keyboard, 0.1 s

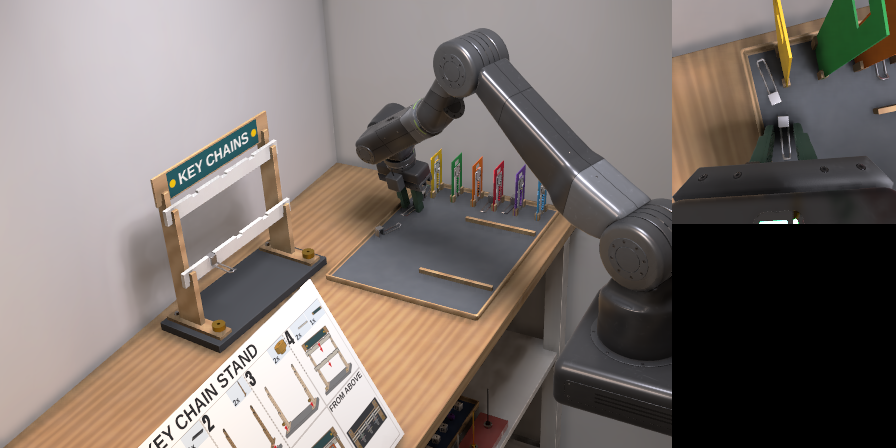R 81 1088 1903, 16 97 20, 78 0 -63, 27. Base. Camera 1107, -4 51 86, 100 8 0

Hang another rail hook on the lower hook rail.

> x27
